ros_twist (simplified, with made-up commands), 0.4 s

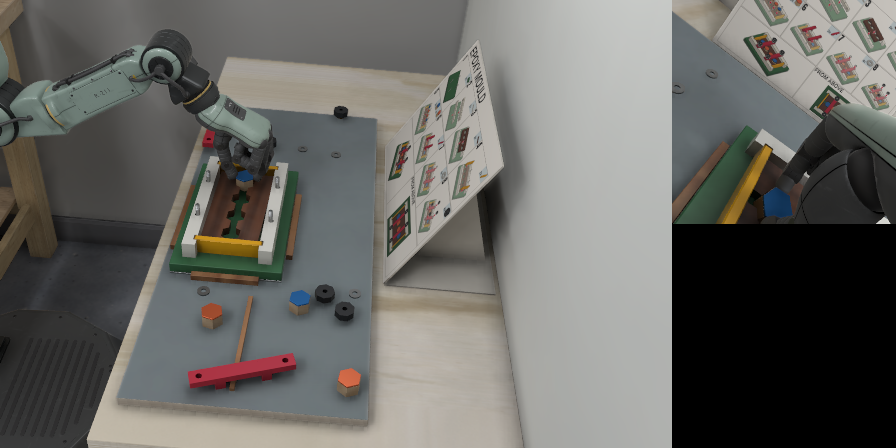R 567 -24 78, 0 0 -100, 100 -6 0, 15, tips 19 32 149, 21 76 150, 8 54 76, -14 51 67. Base. Camera 681 -1146 892, 4 77 -64, 100 0 7

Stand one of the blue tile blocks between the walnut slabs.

twist: {linear: {x: -0.003, y: 0.001, z: -0.011}, angular: {x: 0.00, y: 0.00, z: 0.00}}
gripper: {position: 0.001}
thumb: {thumb_x: -0.002, thumb_y: -0.020, thumb_z: 0.005}
index: {index_x: -0.003, index_y: 0.019, index_z: 0.005}
middle: {middle_x: 0.000, middle_y: 0.000, middle_z: 0.000}
ring: {ring_x: 0.000, ring_y: 0.000, ring_z: 0.000}
cmd_vel: {linear: {x: 0.000, y: 0.000}, angular: {z: 0.000}}
